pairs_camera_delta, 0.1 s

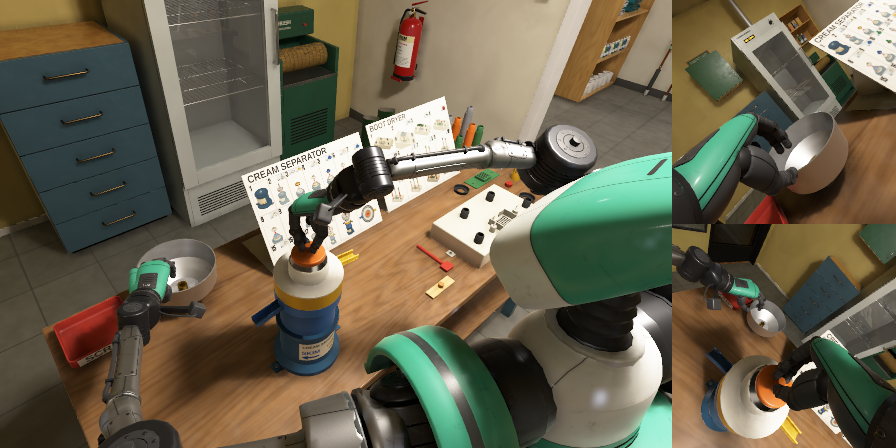R -52 39 770, -6 77 64, -83 -39 40, 5, tips 15 37 124, 24 55 126, 6 58 125, -10 43 56, -22 42 51. L -377 136 918, -16 31 94, 12 95 -30, 27, tips 15 -26 124, 23 -68 125, 7 -68 125, -10 -40 66, -21 -39 60. Camera 1586, 6 -77 -64

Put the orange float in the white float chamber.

R: position x=+1 y=+2 z=+0 grip=-5 thumb thumb_x=+2 thumb_y=+12 thumb_z=-4 index index_x=-1 index_y=-6 index_z=-3 middle middle_x=+0 middle_y=-5 middle_z=-2 ring ring_x=+0 ring_y=-1 ring_z=+0 little little_x=+0 little_y=+0 little_z=+0 | L: position x=+1 y=-1 z=+0 rotation rx=+0.3 ry=+0.2 rz=-0.6 grip=+1 thumb thumb_x=+0 thumb_y=+1 thumb_z=+0 index index_x=+0 index_y=+0 index_z=+0 little little_x=+0 little_y=+0 little_z=+0
